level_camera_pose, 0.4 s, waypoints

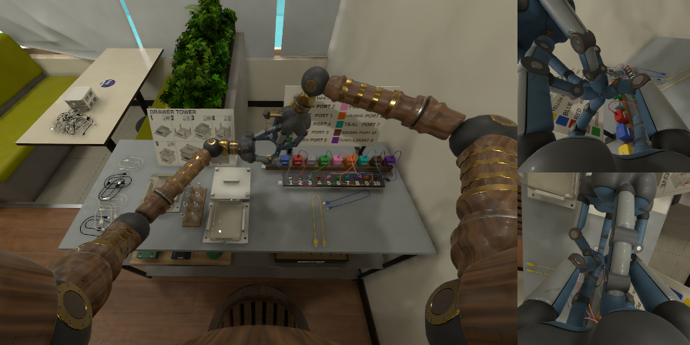R 88 605 579, -28 96 3, 52 13 85, 2, tips 0 -9 178, 11 1 179, -2 12 179, -14 -2 180. L 92 631 580, 100 0 0, 0 0 -100, 1, tips 0 10 161, 115 0 178, -1 -11 163, -116 0 177. Base. Head 0 54. Camera 886, 0 81 58, 100 0 0
R522651395472596503552513585002t500500500i500500500m500500500r500500500 L523658395600500500500500400001t500500500i500500500m500500500r500500500 B500500500 E500500

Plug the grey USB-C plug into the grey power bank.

R522651395472596503552513585000t500509495i484499491m501484491r519501489 L523658395600500500500500400041t500524502i524500485m501481499r476500485
